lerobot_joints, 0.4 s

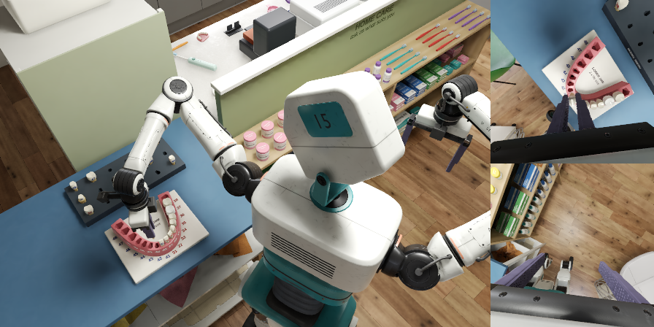R joints 131 35 -103 98 -56 97 -119, 412 -155 293, 0 0 -100, 0 -100 0, 128. L joints 134 61 43 129 72 83 -65, -152 454 149, 0 1 -100, 74 67 1, 17. Torso joints 389. Base. Camera -471 -140 1235, 50 35 -79, 54 -84 -4
{"right_j1.pos": 131.0, "right_j2.pos": 35.4, "right_j3.pos": -103.2, "right_j4.pos": 97.7, "right_j5.pos": -55.9, "right_j6.pos": 97.1, "right_j7.pos": -119.5, "right_grip.pos": 100, "left_j1.pos": 133.8, "left_j2.pos": 61.5, "left_j3.pos": 43.3, "left_j4.pos": 128.6, "left_j5.pos": 71.6, "left_j6.pos": 83.3, "left_j7.pos": -65.3, "left_grip.pos": 13, "t1.pos": 388.9, "forward.pos": 0.0, "left.pos": 0.0, "turn_left.pos": 0.0}

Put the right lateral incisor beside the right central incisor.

{"right_j1.pos": 131.0, "right_j2.pos": 35.4, "right_j3.pos": -103.2, "right_j4.pos": 97.7, "right_j5.pos": -55.9, "right_j6.pos": 97.1, "right_j7.pos": -119.4, "right_grip.pos": 100, "left_j1.pos": 134.2, "left_j2.pos": 62.2, "left_j3.pos": 42.9, "left_j4.pos": 128.7, "left_j5.pos": 71.6, "left_j6.pos": 83.3, "left_j7.pos": -66.7, "left_grip.pos": 0, "t1.pos": 388.9, "forward.pos": 0.0, "left.pos": 0.0, "turn_left.pos": 0.0}
